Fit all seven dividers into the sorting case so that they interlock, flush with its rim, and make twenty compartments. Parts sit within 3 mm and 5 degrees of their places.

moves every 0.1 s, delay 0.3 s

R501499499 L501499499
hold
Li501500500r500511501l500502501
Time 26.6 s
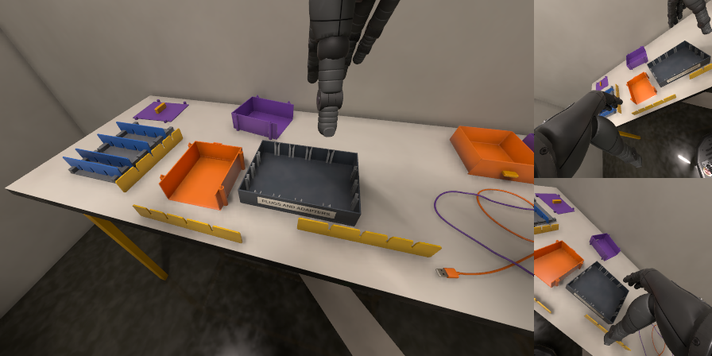C546 R513523304500600500510500599096t515488623i521606624m504606625r487607622l472604602e585497264 L441516271500600500490500401096t515512623i521394624m504394625r487393622l472396602e378505213

Li502500500m501500500r500542494l502524507
Lm502500500r502564467l506554496
Li502500500r503552448l507562468
Lr502524454l504539454
Lr501504475l502512462
hold
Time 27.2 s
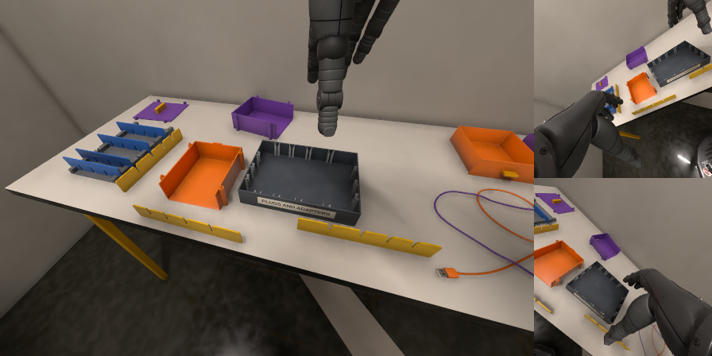C546 R513523304500600500510500599096t515488623i521606624m504606625r487607622l472604602e585497264 L441516271500600500490500401096t515512623i523395624m505394625r488435615l474421609e378505213

Lr500500498
Lr500500498l500500498
L499499500
L495500501501498499500
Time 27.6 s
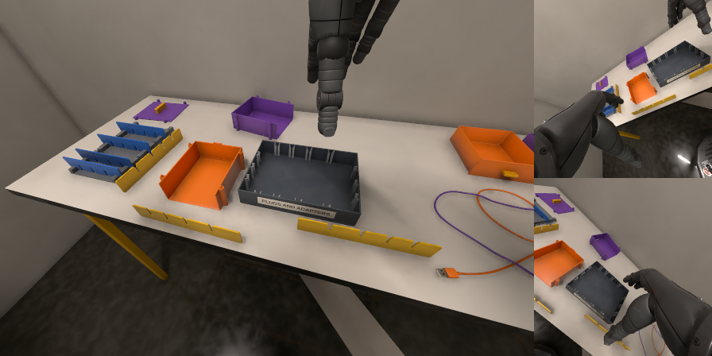C546 R513523304500600500510500599096t515488623i521606624m504606625r487607622l472604602e585497264 L441516271500600500490500401096t515512623i524395624m506394625r490460568l479461562e378505213

L491501502501497497500e494509496
L487502503501496496500e493512494
L484503505502496496500e491515494
L481506507502495495500e489520496
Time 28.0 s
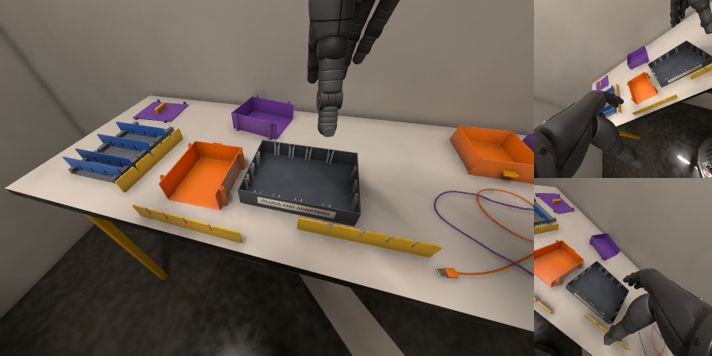C546 R513523304500600500510500599096t515488623i521606624m504606625r487607622l472604602e585497264 L439517271502600500492501400096t515512623i524395624m506394625r490460566l478461560e376507212

L479508508502494494500e487523497
L477510509501494493500e486526498
L477513510501495493500e486528500
L479516512501495493500e486531502
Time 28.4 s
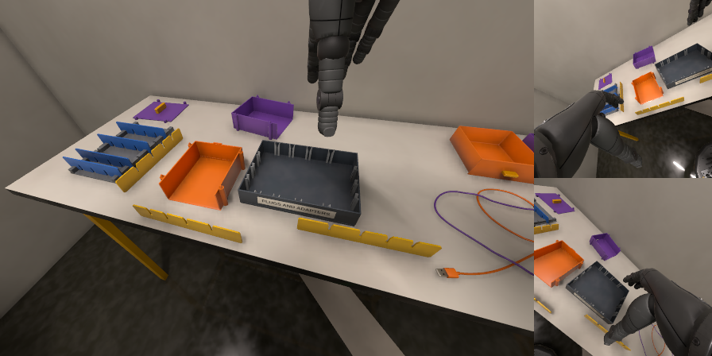C546 R513523304500600500510500599096t515488623i521606624m504606625r487607622l472604602e585497264 L433518274508600503498503400096t515512623i524395624m506394625r490460566l478461560e373511211

L482518513501496493500e486533506
L484521515501497493500e487534509
L488523517500499493500e488534513
L494524519500500494500e490533518
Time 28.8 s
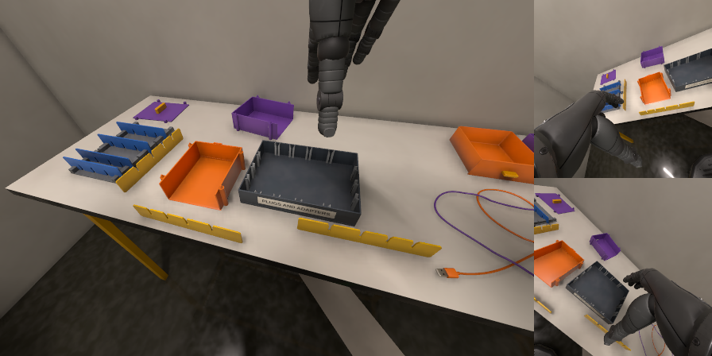C546 R513523304500600500510500599096t515488623i521606624m504606625r487607622l472604602e585497264 L424524279518598505505504400096t515512623i524395624m506394625r490460566l478461560e368523211

L500524520500501495500e492532524
L506524521500503496500e494529525
L512523521500504498500e497523530
L518522520500506500500e498519532
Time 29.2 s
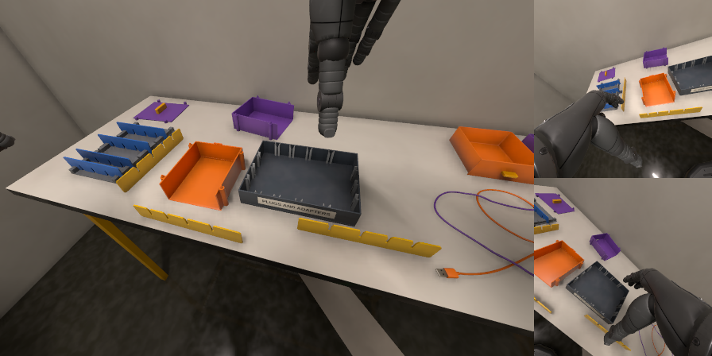C546 R513523304500600500510500599096t515488623i521606624m504606625r487607622l472604602e585497264 L420535287529596505507504400096t515512623i524395624m506394625r490460566l478461560e362539219

L522520519500507501500e500515535
L525518518501507503500e503512535
L528516516502507504500e505507535
Re500498499 L529513514502507505500e506501533
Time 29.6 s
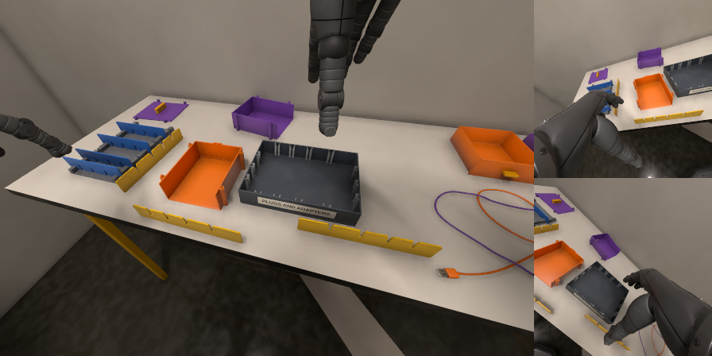C546 R513523304500600500510500599096t515488623i521606624m504606625r487607622l472604602e585497264 L425544294531595503500503400096t515512623i524395624m506394625r490460566l478461560e362546228

L530512512503508506500e507495531
L529510510503508508500e508492531
L528508509503507509500e509489529
L524507506503506508500e508489523
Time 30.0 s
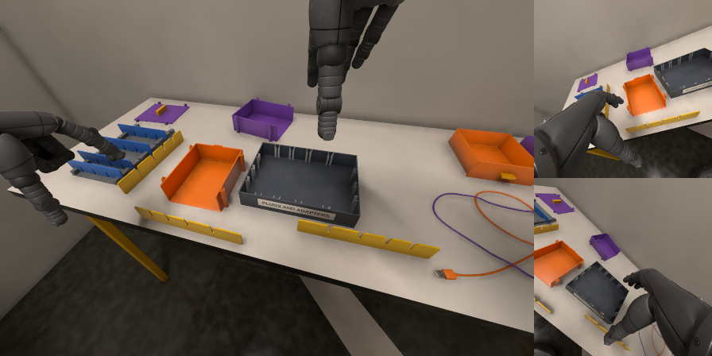C546 R513524304500600500510500599096t515488623i521606624m504606625r487607622l472604602e585497264 L435551301526597502490504401096t515512623i524395624m506394625r490460566l478461560e363550242

L521506504504506508500e509489520
L519506503504505508500e507488517
L516504503504504507500e508487514
L513503502503503506500e506488511
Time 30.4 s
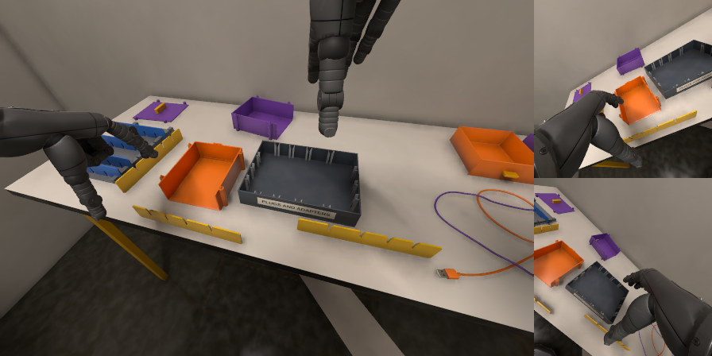C546 R513523304500600500510500599096t515488623i521606624m504606625r487607622l472604602e585497263 L445554304515599504480507402096t515512623i524395624m506394625r490460566l478461560e367546253

L510502501502503505500e505492509
L507501500502502504500e504494507
L505501500e503496504
L503500499501500501500e501497501
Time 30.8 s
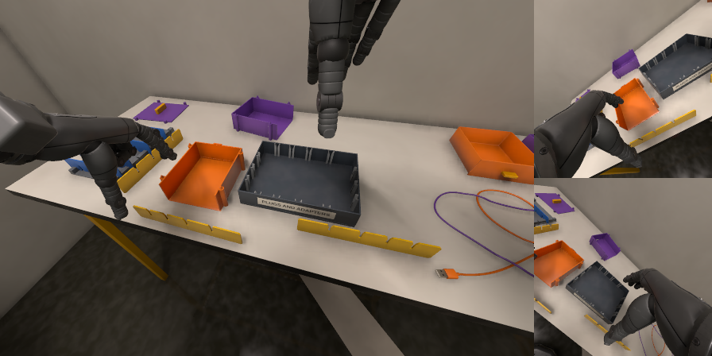C546 R513524304500600500510500599096t515488623i521606624m504606625r487607622l472604602e585497264 L450557307505600508473509404096t515512623i524395624m506394625r490460566l478461560e371541260

Re500503501
Le501501500
hold
hold
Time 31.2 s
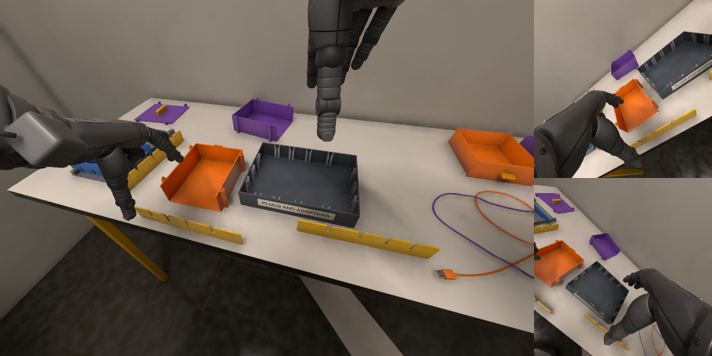C546 R513525305500600500510500599096t515488623i521606624m504606625r487607622l472604602e585497264 L452558307503600509472510404096t515512623i524395624m506394625r490460566l478461560e371540262

B499501500
B495508500
B487520500
B481530499
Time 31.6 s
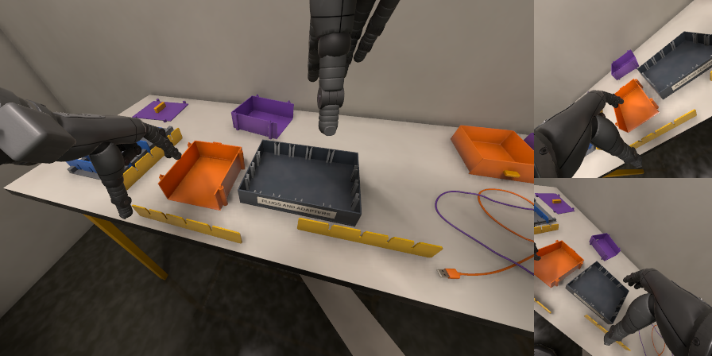C546 R513523304500600500510500599096t515488623i521606624m504606625r487607622l472604602e585497263 L451556306503600509472510404096t515512623i524395624m506394625r490460566l478461560e371539261

B480532499
B485525500
B493511500
hold
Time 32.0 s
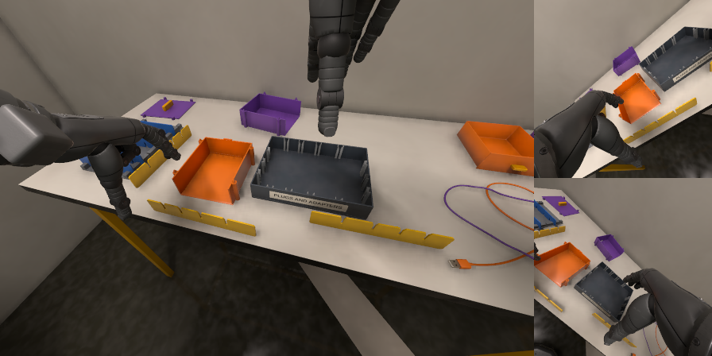C546 R512523303500600500510500599096t515488623i521606624m504606625r487607622l472604602e585497263 L451556306503600509472510404096t515512623i524395624m506394625r490460566l478461560e371539260

hold
hold
hold
L495498497
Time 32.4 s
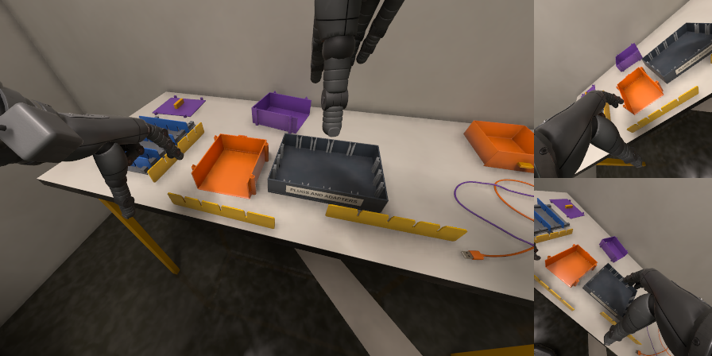C546 R514523304500600500510500599096t515488623i521606624m504606625r487607622l472604602e586497263 L452556306503600509472509404096t515512623i524395624m506394625r490460566l478461560e371538261

hold
hold
hold
hold
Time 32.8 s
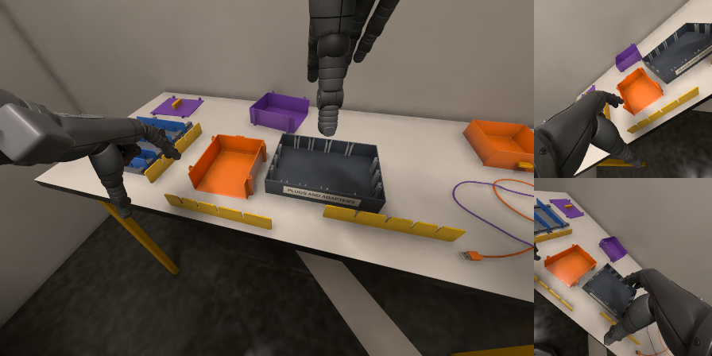C546 R513523304500600500510500599096t515488623i521606624m504606625r487607622l472604602e585497263 L451556306503600509472510404096t515512623i524395624m506394625r490460566l478461560e372539261

hold
R513501498501501500500 L510502503t500497501i500506501m500503500
R527504499501502500500 L522507508t500491501i500512501m500509500
R545508500501503500500 L534515514t500488501i500514501m500512500
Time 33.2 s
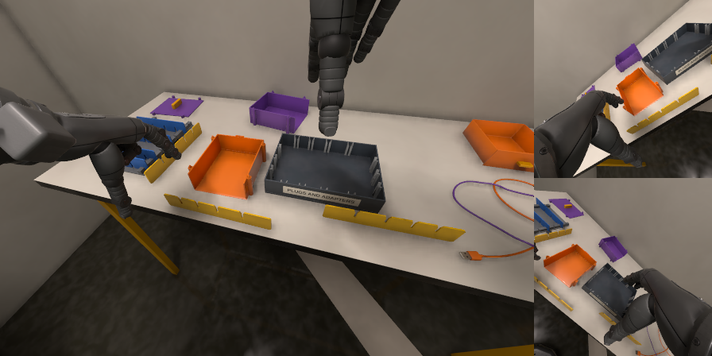C546 R513523304500600500510500599096t515488623i521606624m504606625r487607622l472604602e585497263 L451556306503600509472510404096t515512623i524395624m506394625r490460566l478461560e371539261

R555510499501504500500 L538522516t500489500i500512500m500512500
R559511498502505500500 L528529512t500489500i500511500m500512500
R558511498502505500500e542522477 L515532505t500487500i500511500m500512500
R557511498502505499500e540523474 L504527500t500486500i500511500m500512500
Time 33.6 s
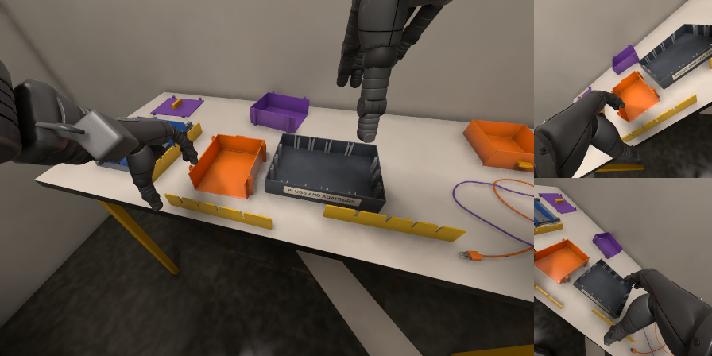C546 R528526304500600501514499599096t515488623i521606624m504606625r487607622l472604602e598502259 L462562311503600509472509404078t515501624i524409626m506405625r490460566l478461560e379537272

R558510498502505499500e538525472 L501519499t500488500i500512500m500512500
R558510498501504499500 L500509499t500489500i500512500m500512500
R559511499501504500500 Lt500490500i500511500m501512500
R558511499501505500500 L500500499t500491500i500506500m501510500
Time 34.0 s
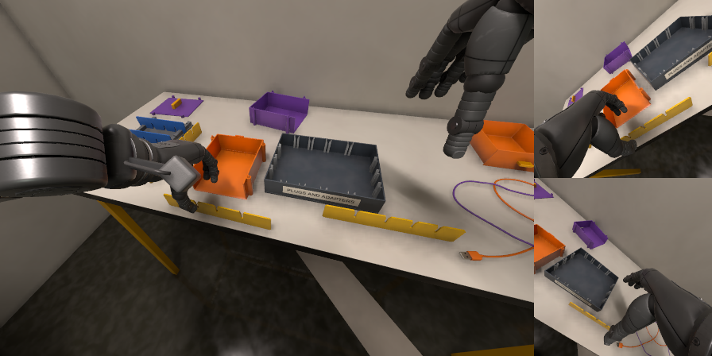C546 R548530304501600504520496598096t515488623i521606624m504606625r487607622l472604602e610509252 L466572313503600509472510404052t515487624i524421626m506418625r490460566l478461560e380541275

R558511499502505499500 Lt500492500i500504500m500505500
R558511499502505499500 Lt500497500m500503500
R558511499502505499500e519527467 Lt500501500
R557511499502505499500 Lt500495499i499503499m500504499r500499499l501500499
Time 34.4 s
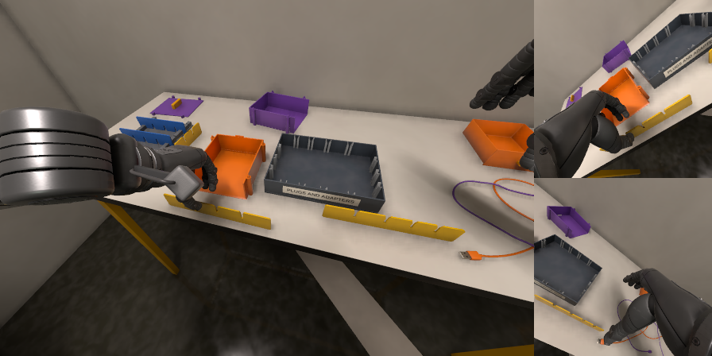C546 R571535304501600505526495596096t515488623i521606624m504606625r487607622l472604602e623521241 L466574313503600509472510404028t515476624i524433626m507432625r490460566l478461560e380542275

R556511499502504499500 Lt500498500i500500499m500501500r500499500l501500500
R548514499501504499500 Li500499500
R538517499501503499500 Lr500500501
R521518499
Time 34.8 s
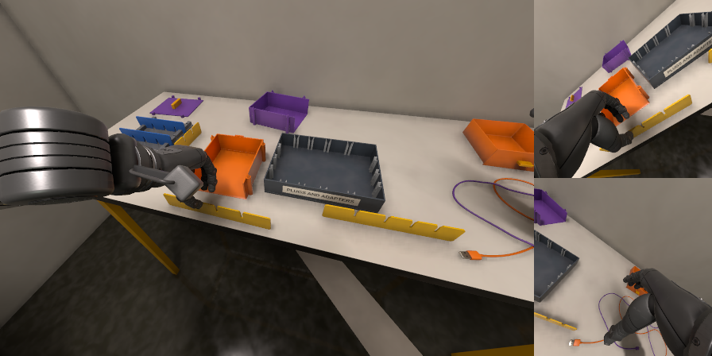C546 R597540304502600508533492594096t515488623i521606624m504606625r487607622l472604602e632535226 L466574313503600509472510404020t515471624i523436625m506436625r490460566l479461560e379542275

R508516499
R500509499
hold
hold
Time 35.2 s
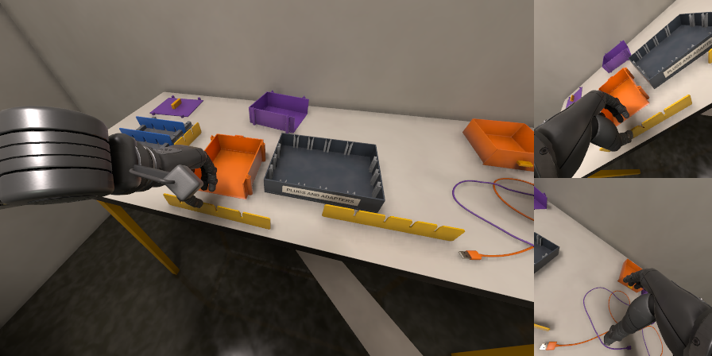C546 R607547304503600509535491593096t515488623i521606624m504606625r487607622l472604602e634541219 L466574313503600509472510404022t515472624i524434626m506435625r490460566l479461560e379542275

R499499499
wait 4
R498497498 L499498499
hold
hold
L499499499
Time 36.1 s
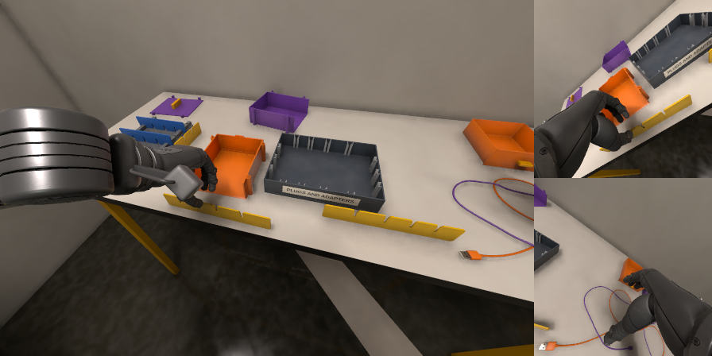C546 R607549304503600509535491593096t515488623i521606624m504606625r487607622l472604602e634542219 L466574313503600509472510404022t515472624i524434626m506435625r490460566l479461560e379542275

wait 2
L499506499t500495500i500505500m500505500
L498513499
L498518499t500495500i500506500m500505500
L499518499t500495500i500506500m500505500e497506498
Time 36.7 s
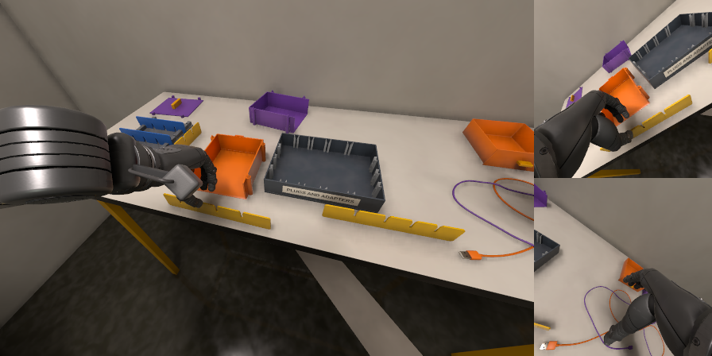C546 R607548304503600509535491593096t515488623i521606624m504606625r487607622l472604602e634542219 L466574313503600509472510404022t515472624i524434626m506435625r490460566l479461560e379542275

L499514499t500496500i500506500m500505500
L499509499t500495500i500506500m500506500
Lt500495500i500506500m500506500
Lt500495500i500506500m500505500
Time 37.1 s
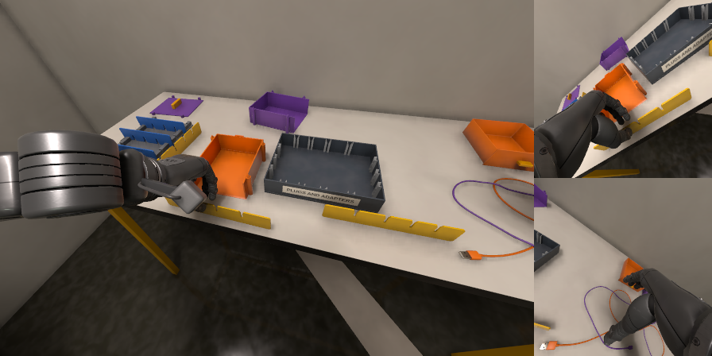C546 R607548304503600509535491593096t515488623i521606624m504606625r487607622l472604602e634542219 L465581313503600509472510404009t515465625i524442626m506442626r490460566l479461560e378545274

Lt500499499i500502499m500501499
Lt501484494i498508496m499507496r500500498l500500498
Lt504470485i496514493m498513492r500500497l500500497
Lt506461478i495518491m498518489
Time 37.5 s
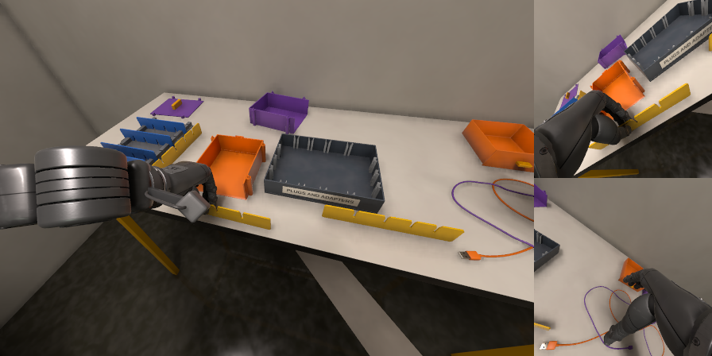C546 R607549304503600509535491593096t515488623i521606624m504606625r487607622l472604602e634542219 L465583313503600509472510404000t515462625i524447626m507447626r490460566l479461560e378546274

Lt506463479r500500497l501500497
L500499499i495519490r500500497
Ll501499498
Ll501501498
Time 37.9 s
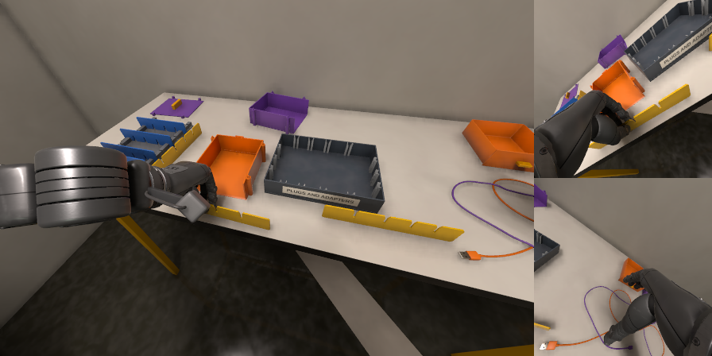C546 R607549304503600509535491593096t515488623i521606624m504606625r487607622l472604602e634542219 L465583313503600509472510404000t515460624i524448625m504448625r490460564l479461557e378546274

hold
hold
hold
hold
hold
